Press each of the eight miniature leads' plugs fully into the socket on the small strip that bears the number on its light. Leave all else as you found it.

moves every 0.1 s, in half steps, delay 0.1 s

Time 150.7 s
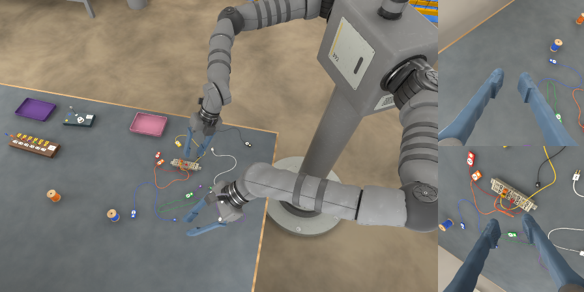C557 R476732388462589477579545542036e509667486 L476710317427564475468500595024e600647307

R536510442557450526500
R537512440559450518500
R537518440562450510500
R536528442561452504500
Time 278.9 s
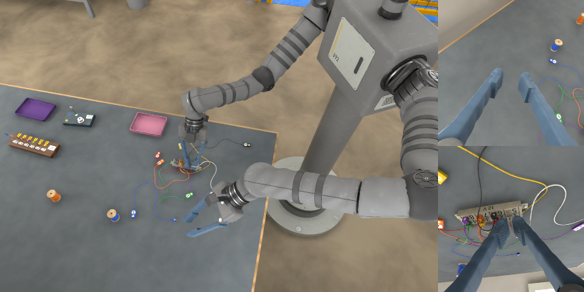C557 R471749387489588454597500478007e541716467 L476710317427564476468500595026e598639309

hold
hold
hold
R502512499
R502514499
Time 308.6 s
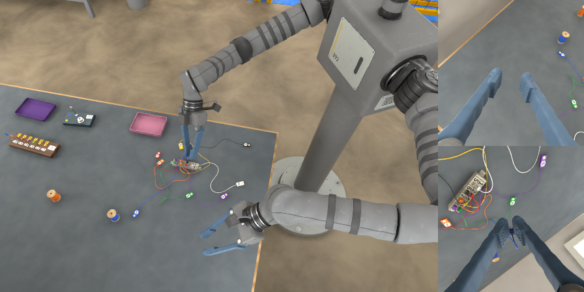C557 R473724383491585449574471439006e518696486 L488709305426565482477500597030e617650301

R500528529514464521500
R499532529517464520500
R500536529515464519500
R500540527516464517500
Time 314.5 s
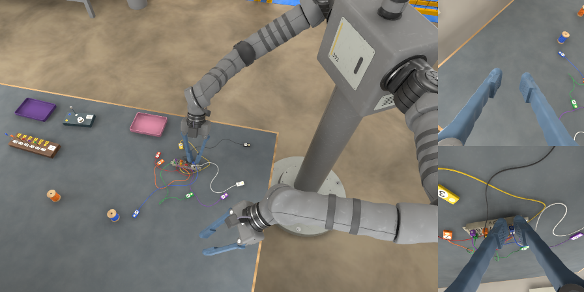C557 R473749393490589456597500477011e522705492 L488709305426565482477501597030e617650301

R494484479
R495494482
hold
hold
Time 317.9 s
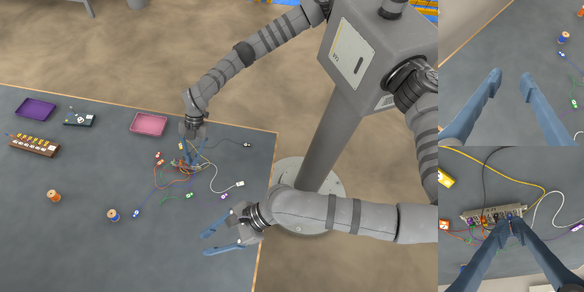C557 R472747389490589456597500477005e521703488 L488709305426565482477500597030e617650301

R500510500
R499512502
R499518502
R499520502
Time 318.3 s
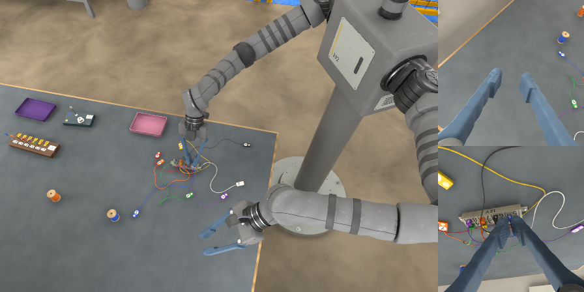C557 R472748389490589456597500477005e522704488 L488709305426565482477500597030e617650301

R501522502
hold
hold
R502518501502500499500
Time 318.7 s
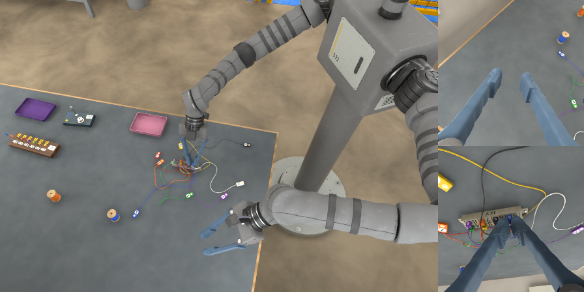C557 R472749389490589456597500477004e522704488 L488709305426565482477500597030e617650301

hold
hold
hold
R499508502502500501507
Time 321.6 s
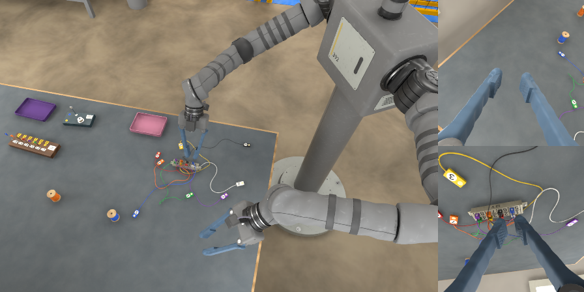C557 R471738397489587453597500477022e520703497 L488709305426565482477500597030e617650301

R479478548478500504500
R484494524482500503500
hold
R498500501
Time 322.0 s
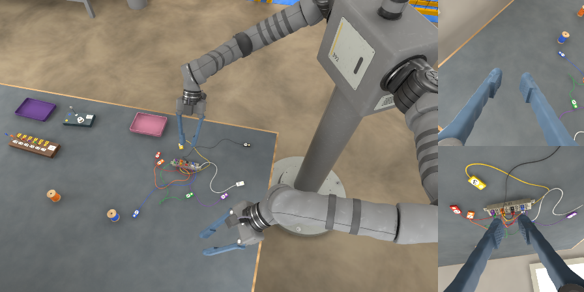C557 R468735403487582444597500477024e521706506 L488709305426565482477500597030e617650301

hold
hold
hold
hold
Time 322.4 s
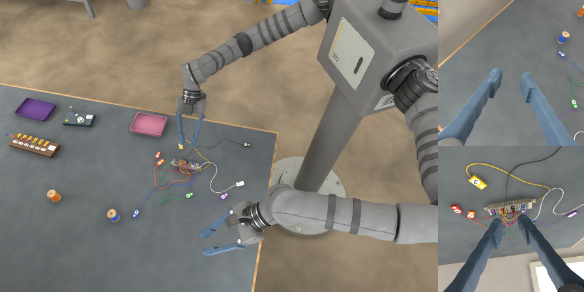C557 R468735403487582444597500477024e521706506 L488709305426565482477500597030e617650301

hold
hold
hold
hold
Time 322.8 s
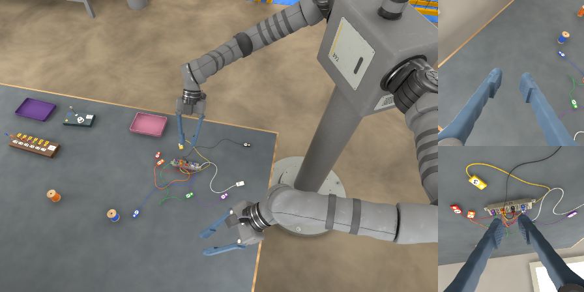C557 R468735403487582444597500477024e521706506 L488709305426565482477500597030e617650301

done
